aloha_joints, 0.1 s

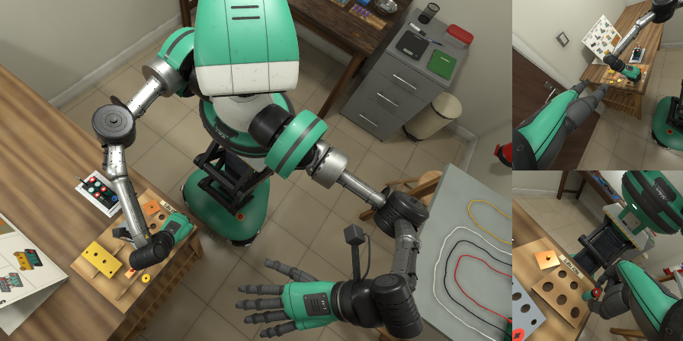R joints 99 -4 -106 62 -52 102 49, 398 65 923, 0 0 -100, -97 -26 0, 13, tips 15 27 125, 15 67 126, 6 44 74, -10 40 66, -22 39 60. L joints 51 96 -7 101 125 -99 -12, 342 387 1223, -17 -9 -98, -79 61 8, 49, tips 69 -87 87, 34 -146 93, 6 -157 98, -23 -147 95, -49 -123 82. Torso joints 260. Base. Camera 439 268 1798, -39 -15 -91, -62 77 14
[0.894, 1.674, -0.116, 1.771, 2.173, -1.721, -0.215, 0.51, 0.069, -0.087, 0.087, 0.034, -0.146, 0.093, 0.006, -0.157, 0.098, -0.023, -0.147, 0.095, -0.049, -0.123, 0.082, 1.724, -0.073, -1.844, 1.076, -0.906, 1.778, 0.859, 0.14, 0.015, 0.027, 0.125, 0.015, 0.067, 0.126, 0.006, 0.044, 0.074, -0.010, 0.040, 0.066, -0.022, 0.039, 0.060, 0.260, 0.000, 0.000, 0.000]

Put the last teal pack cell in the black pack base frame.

[0.895, 1.675, -0.119, 1.772, 2.173, -1.720, -0.216, 0.51, 0.069, -0.088, 0.087, 0.034, -0.146, 0.093, 0.005, -0.157, 0.098, -0.023, -0.148, 0.093, -0.048, -0.124, 0.083, 1.719, -0.072, -1.840, 1.078, -0.913, 1.778, 0.861, 0.14, 0.015, 0.027, 0.125, 0.015, 0.066, 0.126, 0.006, 0.043, 0.073, -0.010, 0.040, 0.065, -0.021, 0.039, 0.060, 0.261, 0.000, 0.000, 0.000]
